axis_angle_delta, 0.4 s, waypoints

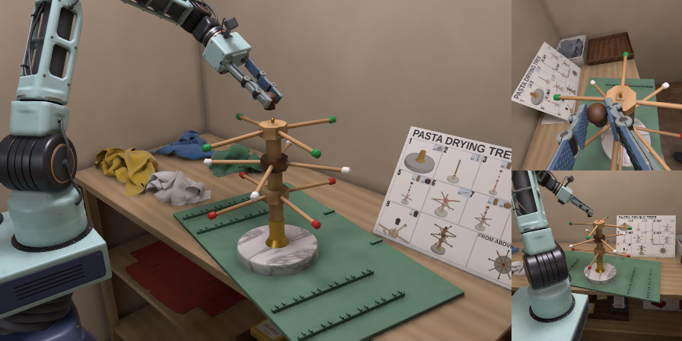R 557 3 399, 24 -75 -62, -96 -29 -1, 29. Base. Camera -132 -966 700, 51 77 -38, 82 -57 -5

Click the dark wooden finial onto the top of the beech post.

position: -3.2 -5.3 2.0; rotation: -0.94 -0.17 0.28 0.6; gripper: 0.0
base: 0.0 0.0 0.0
